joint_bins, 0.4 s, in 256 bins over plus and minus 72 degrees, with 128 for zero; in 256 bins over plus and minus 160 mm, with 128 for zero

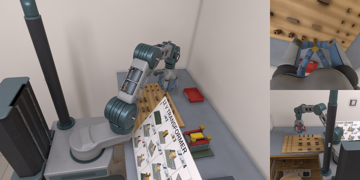R joints -13 -34 37 76 0 67 -14, 540 375 87, 0 0 -100, 49 87 0, 21, tips 0 -19 157, 19 0 157, 0 20 157, -20 0 157. Torso joints 576. Base. Camera 186 -508 764, 13 79 -60, 99 -15 2

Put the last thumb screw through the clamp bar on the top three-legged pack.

128 129 127 127 128 130 128 9 128 128 128 128 128 128 128 128 128 128 128 128 128 128 128 128
